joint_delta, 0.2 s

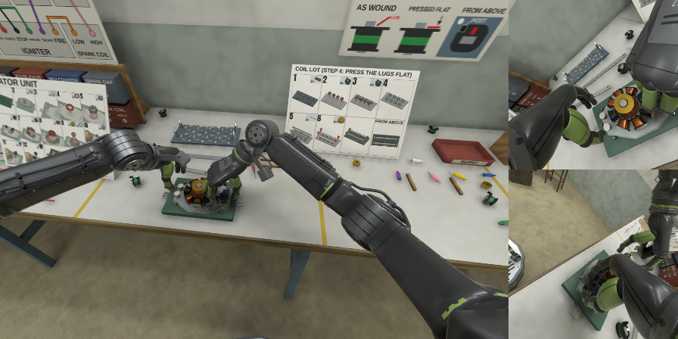R joints 55 9 -50 71 76 -81 -54, 501 37 859, 1 2 -100, -14 99 2, 33, tips 16 23 125, 24 71 126, 7 71 125, -10 40 66, -22 39 60. L joints 78 46 -87 101 51 -61 51, 556 173 892, 0 2 -100, -98 22 0, 54, tips 15 -12 124, 23 -81 125, 6 -81 125, -10 -40 66, -22 -39 59. Torso joints 405. Base. Head -6 46. Camera 104 -7 1375, 69 -7 -72, -10 -100 0

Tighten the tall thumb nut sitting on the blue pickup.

R504500501501502495502500t500499500i500500500m500500500r500500499l500500500 L499504501501504509490491t500495500i500505500m500504500r500500500l500500500 B500500500 E500500
